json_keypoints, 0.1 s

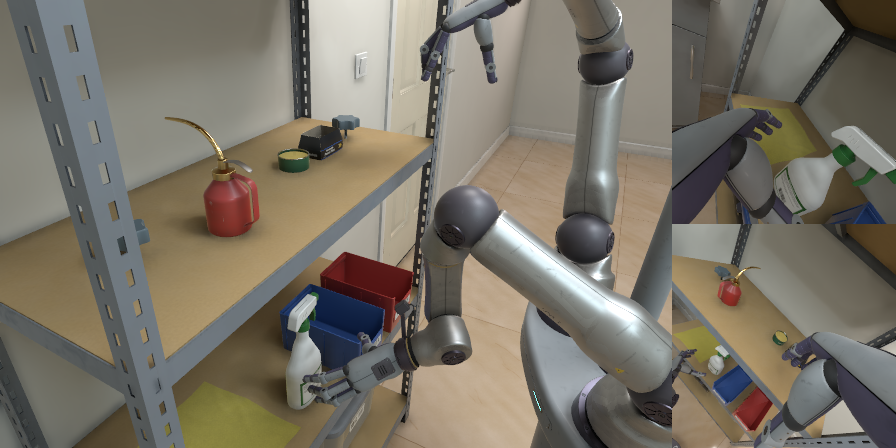R 334 -205 1324, 0 0 -100, 100 -10 0, 106, tips 16 -12 136, 28 115 137, 6 116 138, -18 116 134. L 537 41 781, 68 -56 -48, -56 -81 17, 106, tips 17 27 127, 30 -130 128, 5 -131 128, -19 -131 124. Camera 416 772 1504, 14 -87 -47, -99 -16 0
{"right": {"points": [334.4, -204.9, 1444.0, 272.0, -199.1, 1324.0, 397.0, -211.1, 1324.1], "thumb": [16.4, -12.1, 135.7], "index": [28.4, 114.7, 137.3], "middle": [5.5, 115.8, 137.9], "ring": [-17.6, 115.8, 133.9]}, "left": {"points": [455.5, 107.9, 838.2, 501.7, -10.5, 791.4, 571.7, 91.7, 770.6], "thumb": [17.0, 26.7, 126.6], "index": [30.1, -129.6, 127.6], "middle": [5.5, -130.9, 128.4], "ring": [-19.2, -130.9, 124.3]}}

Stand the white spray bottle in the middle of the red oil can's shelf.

{"right": {"points": [334.5, -205.2, 1444.0, 272.0, -199.2, 1324.0, 397.0, -211.1, 1324.1]}, "left": {"points": [451.5, 88.8, 804.9, 509.1, -21.5, 751.4, 571.6, 87.1, 742.3], "thumb": [17.0, 27.6, 126.2], "index": [30.0, -129.6, 127.6], "middle": [5.5, -130.8, 127.8], "ring": [-19.5, -130.8, 124.3]}}
